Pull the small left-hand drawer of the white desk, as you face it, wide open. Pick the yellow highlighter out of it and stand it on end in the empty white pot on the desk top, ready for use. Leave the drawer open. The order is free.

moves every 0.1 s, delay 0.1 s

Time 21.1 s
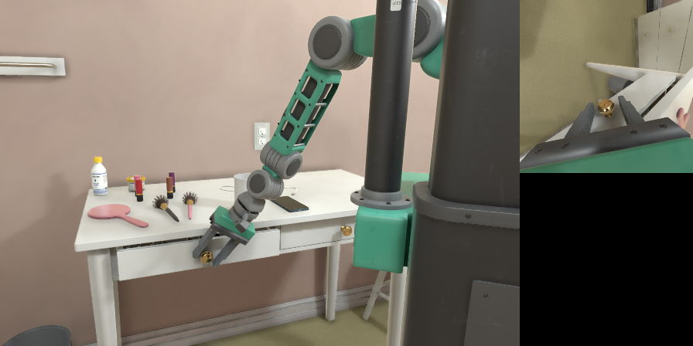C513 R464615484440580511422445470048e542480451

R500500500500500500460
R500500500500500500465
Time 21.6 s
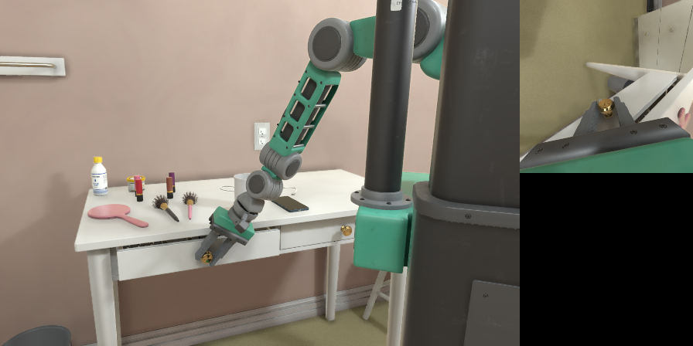C513 R464616484441580511422446470034e542481451

R503500492
R506500483
R512500469
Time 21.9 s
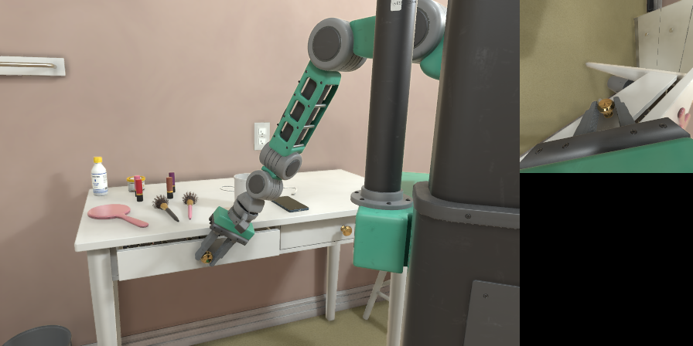C513 R464616484441580511422446470034e542481451

R515500459
R517500453498499499500
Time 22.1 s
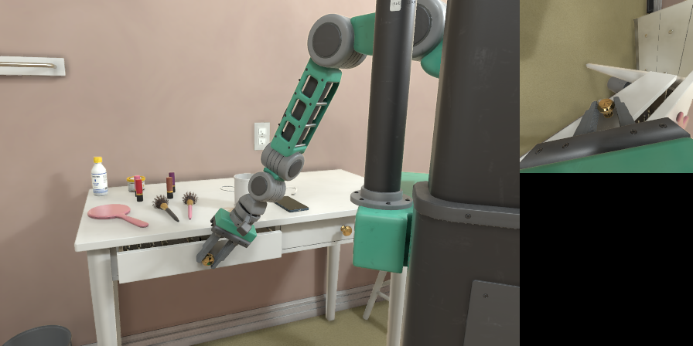C513 R466616479440579511422445470034e541479449

R518500449
R519500449497498499500
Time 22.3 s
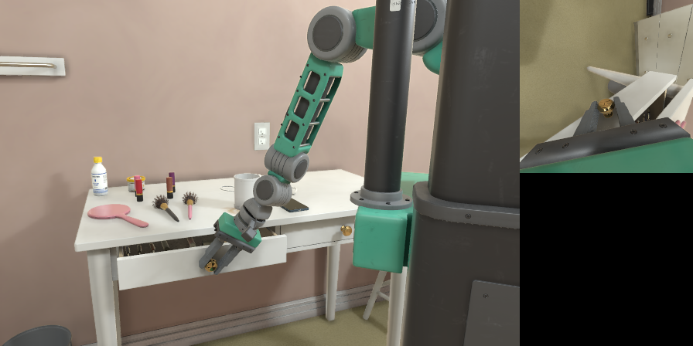C513 R469616471440579512422445470034e541476445

R519501448497498499500
R519501449497498499500
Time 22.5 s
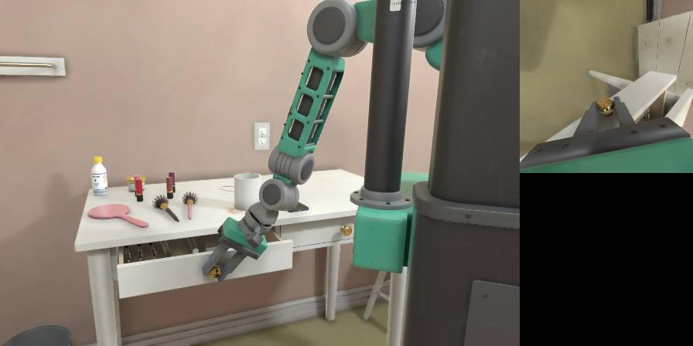C513 R473616461440579511422445470034e540473442

R519501448497498498500
R519501447497497498500
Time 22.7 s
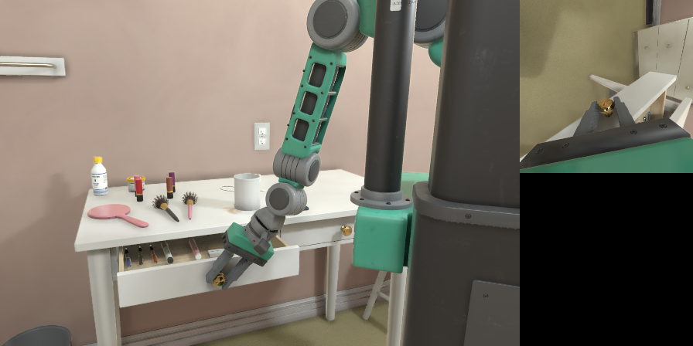C513 R477616450440580510422445470034e538471435

R519501447497497498500
R519501449497497498500
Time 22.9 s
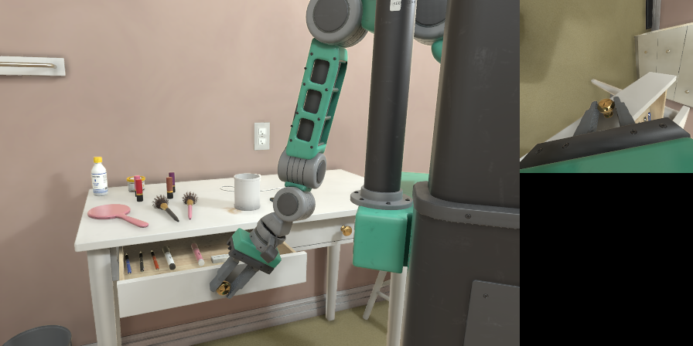C513 R480616442441580509422445470034e537470432

R519501448497497498500
R518501449497497498500
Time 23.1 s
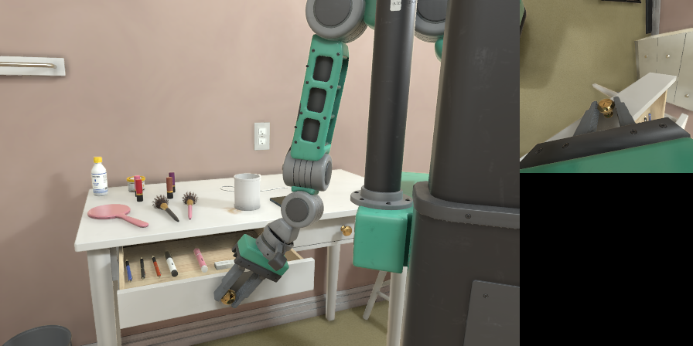C513 R483616433441580508422445470034e536469427

R517501453497497498500
R513501464
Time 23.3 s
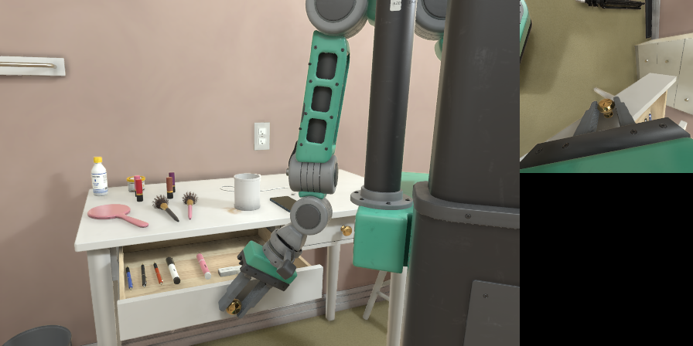C513 R487616424441581506422445470034e535468420

R509501474498498499514
R505501485
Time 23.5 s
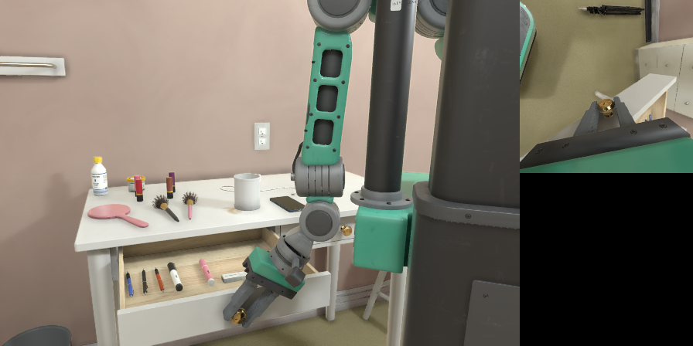C513 R490616416441581505422445471034e534468414

R502501492
R500501497499498499500
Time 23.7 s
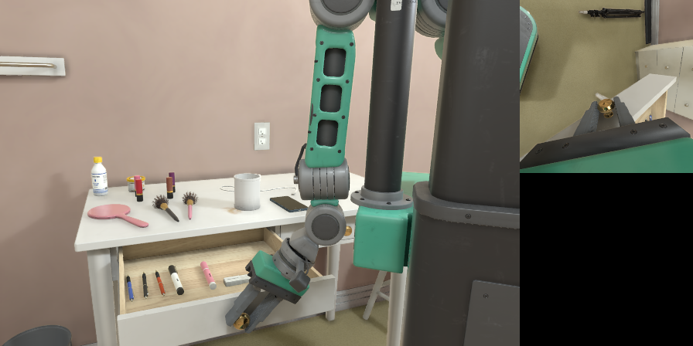C513 R491616413441581504422445471035e533468411

hold
R500500500
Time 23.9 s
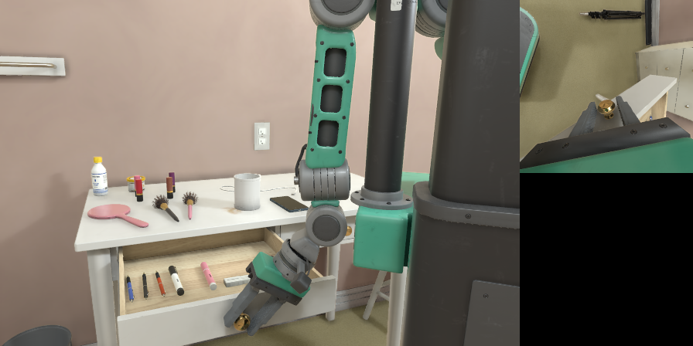C513 R491616412442581504422445470048e533468411

hold
hold
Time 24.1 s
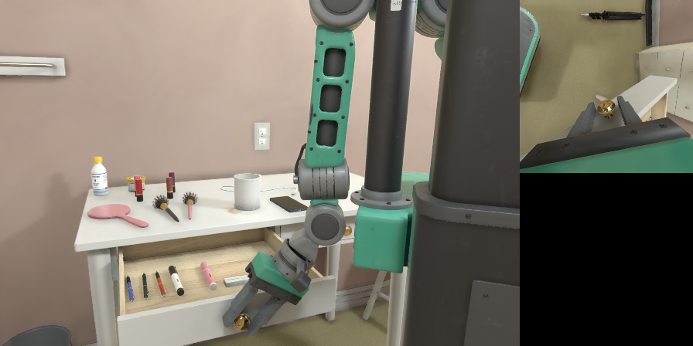C513 R491616413442581503422445470048e533468412

R503496500499500497500
R507490501498500494500
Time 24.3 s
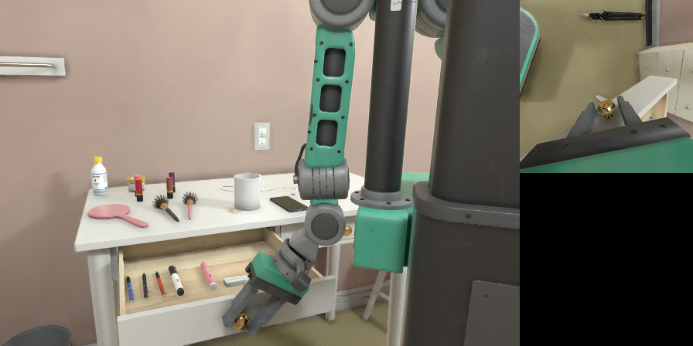C513 R491616412442581503422445470048e534467412

R511480501497501490500
R515474501496504486500
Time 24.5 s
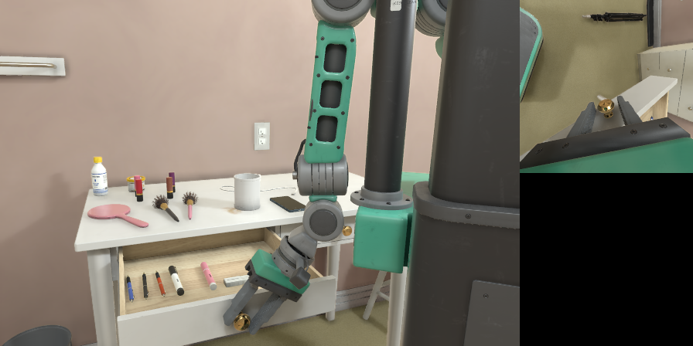C513 R492614413445583502420447470048e535465412

R512468502496509484500
R509467502497513484500
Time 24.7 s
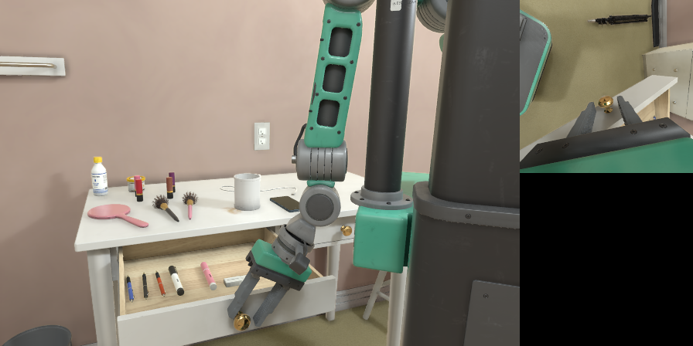C513 R495610413451587501416453473048e538458412

R505471505498516486500
R504477508499517487490
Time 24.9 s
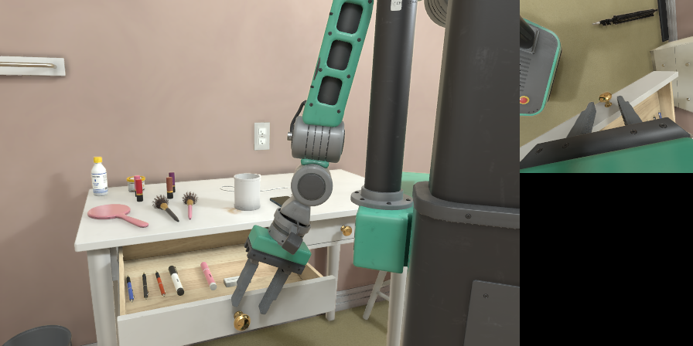C513 R497604413461592502410462481048e543450410

R503484512500518488500
R502488514501519489500
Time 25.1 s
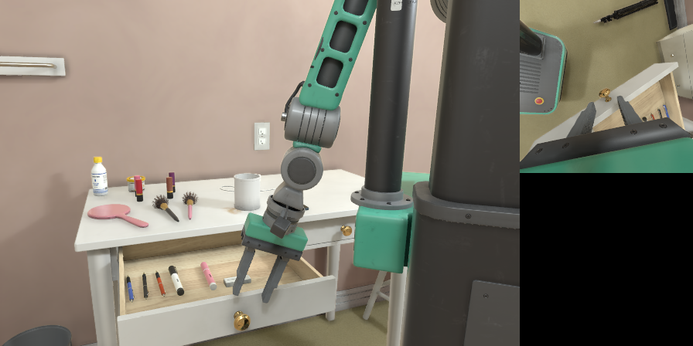C513 R497599415469595505405469491048e547446408

R503492516502519489500
R503495518503519490500
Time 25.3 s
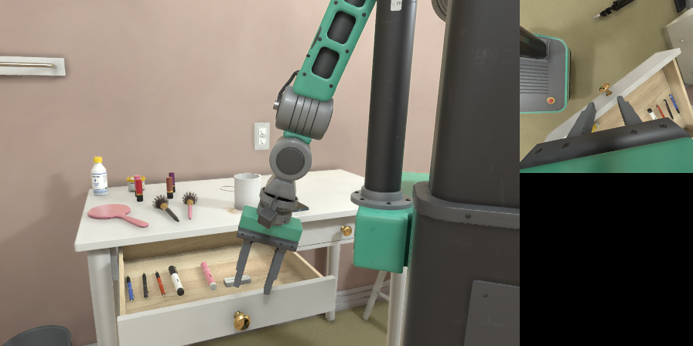C513 R498596417477597509403476503045e548444407

R502497519503519491500
R502498519503519491500
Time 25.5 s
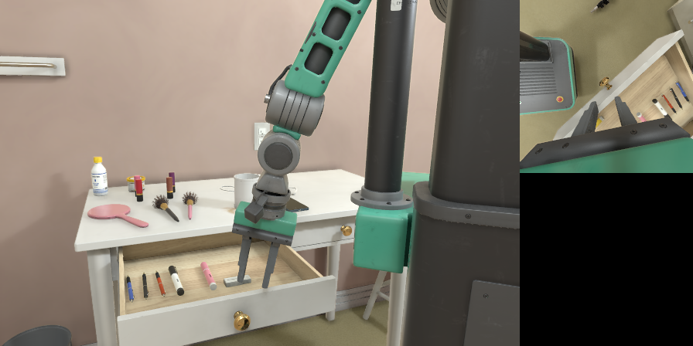C513 R498595420485598513403483515038e547444406

R502499520503520491500
R502500520503519491500
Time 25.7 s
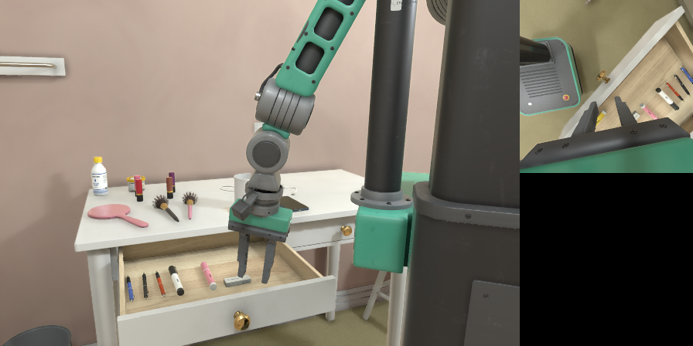C513 R499595425494598517405489530038e544446407

R502500520503519491500
R502500520503519491500
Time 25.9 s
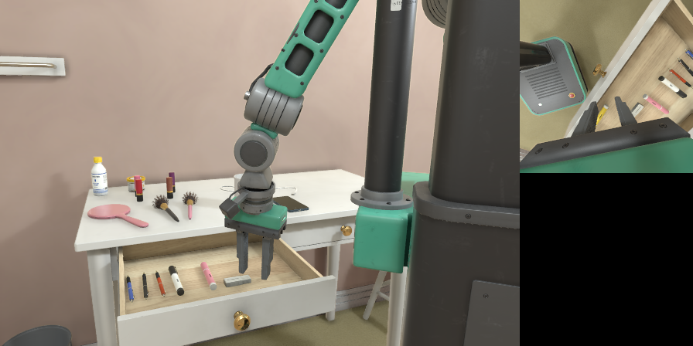C513 R499595428500598518408493539038e543447407

R503500519503520492500
R504502518504519492500
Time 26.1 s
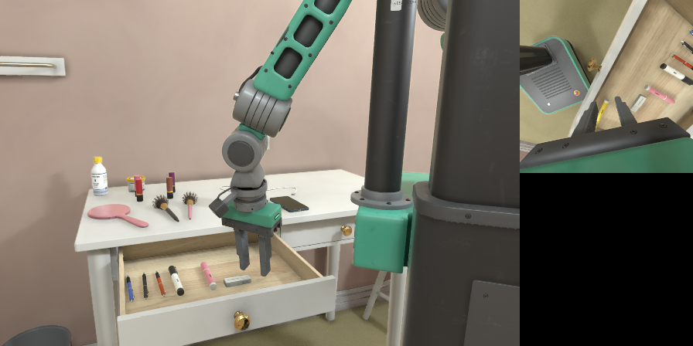C513 R499595432508598519414497550038e541449408

R505504516504519491500
R505506515503519491500
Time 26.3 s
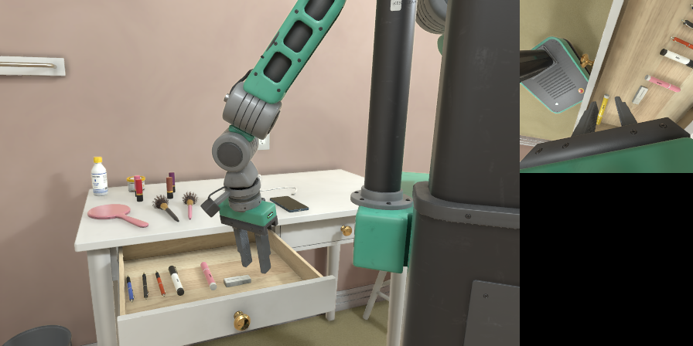C513 R500595435516597520421500561038e538451410

R507509514503520491500
R508510512503519492500
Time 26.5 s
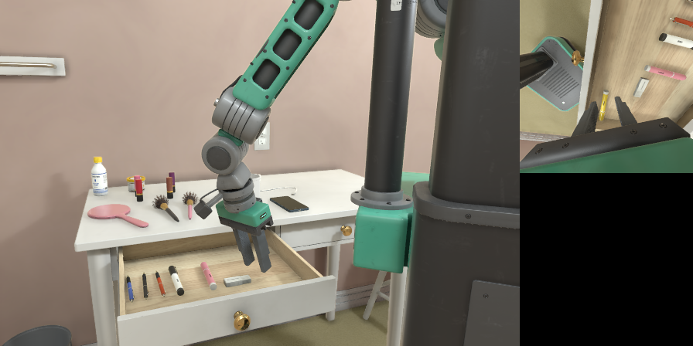C513 R501596438524595519429504571038e535455411

R509512509503517492500
R509513506503515493500
